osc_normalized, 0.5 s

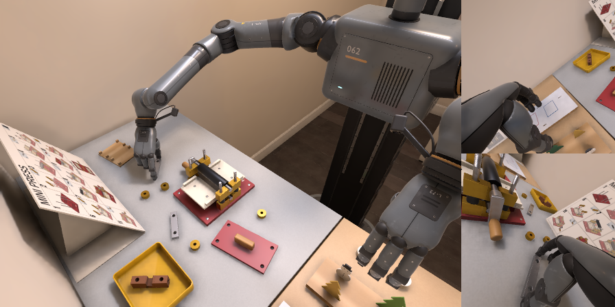R 586 -442 16, 0 -2 -100, 76 65 -1, 53, tips 16 -2 124, 28 93 125, 6 43 71, -13 40 64. L 535 218 255, 0 -1 -100, -100 0 0, 58, tips 17 -9 124, 27 -84 125, 6 -84 125, -16 -84 121. Base. Camera 848 212 666, -50 -53 -68, -71 71 -3

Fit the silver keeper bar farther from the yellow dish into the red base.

[-0.040, 0.081, 0.187, 0.007, -0.004, -0.153, 0.19, 0.000, 0.000, 0.000, 0.000, 0.000, 0.000, 0.000, 0.001, -0.028, -0.001, 0.004, -0.028, 0.000, 0.000, 0.000, 0.000, 0.000, 0.000, -0.21, 0.000, 0.000, 0.000, 0.000, 0.000, 0.000, 0.000, 0.000, 0.000, 0.000, 0.000, 0.000, 0.000, 0.000, 0.000]
